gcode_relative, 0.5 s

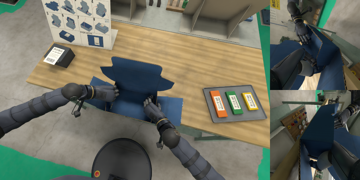R 467 -102 880, 80 -9 -59, 12 99 0, 30, tips 15 24 125, 21 69 125, 4 70 126, -12 70 122, -28 72 109. L 454 126 902, 56 -2 -83, 3 100 0, 0, tips 16 -40 124, 21 -53 125, 4 -52 125, -12 -51 122, -28 -50 109. Base. Camera 254 -60 1527, 37 11 -92, 28 -96 -1

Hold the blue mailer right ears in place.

T1 G91 G1 X2.5 Y0.3 Z-1.4 A0.0 B-0.1 C0.0 S30.0
T1 M100 (thumb) -0.3 -1.3 -0.6
T1 M100 (index) 0.0 -1.8 -0.7
T1 M100 (middle) 0.0 -2.5 0.0
T1 M100 (ring) 0.0 -2.5 0.0
T1 M100 (little) -0.1 -2.4 0.0
T2 M100 (thumb) -0.6 1.1 0.6
T2 M100 (index) -0.4 -0.5 1.0
